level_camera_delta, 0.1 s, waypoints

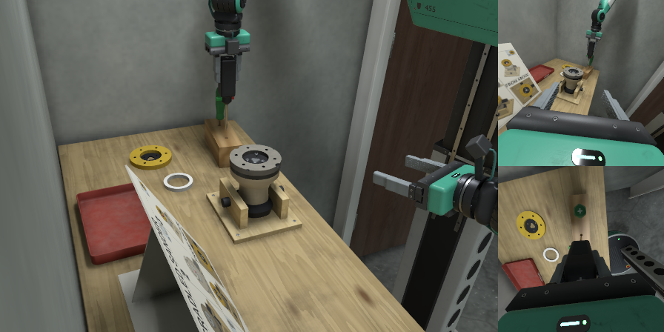R -41 447 1197, 0 100 3, 92 -1 39, 44. L 282 418 687, -62 17 77, 78 0 63, 85. Base. Camera 710, 2 52 85, 100 -4 0

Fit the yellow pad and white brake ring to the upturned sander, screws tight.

R501515501499499501490 L499500500499499500500 B500500500
